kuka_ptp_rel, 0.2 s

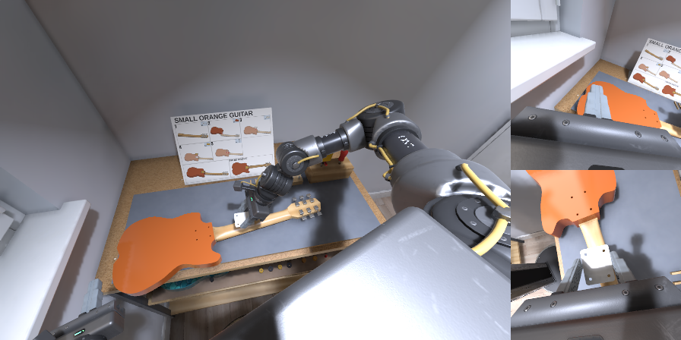R joints 71 47 -105 115 -37 -18 -107, 442 -171 107, 16 47 -86, 95 -33 0, 52. L joints -32 3 -13 142 14 -33 -10, 393 226 221, 97 -2 -26, -3 -100 0, 0. Torso joints 854. Base. Camera 119 -38 747, 58 -32 -75, -49 -87 0

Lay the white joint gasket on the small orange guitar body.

R: PTP_REL {A1 0.05, A2 -5.29, A3 0.64, A4 -3.66, A5 -1.17, A6 1.29, A7 -0.54}
R: GRIP(42.3)
L: PTP_REL {A1 -0.02, A2 -0.06, A3 -0.02, A4 -0.02, A5 0.00, A6 0.04, A7 -0.08}
